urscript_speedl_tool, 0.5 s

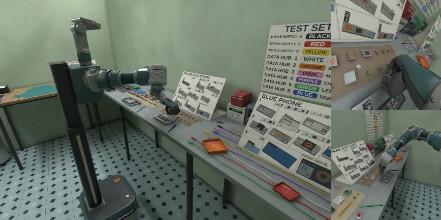R 28 539 1169, 4 100 1, 96 -4 -27, 0, tips 18 36 107, 18 59 108, 7 43 74, -10 40 66, -22 39 59. Base. Camera 565, -2 39 92, 100 5 0

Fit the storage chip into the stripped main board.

speedl(in_tool([0.020, 0.040, 0.005, 0.02, 0.06, -1.14]), a=5)
rq_move(255)
set_thumb([0.000, 0.000, 0.000])
set_index([0.000, 0.000, 0.000])
set_middle([0.000, 0.000, 0.000])
set_ring([0.000, 0.000, 0.000])
set_little([0.000, 0.000, 0.000])
set_base([0.000, 0.000, 0.000])
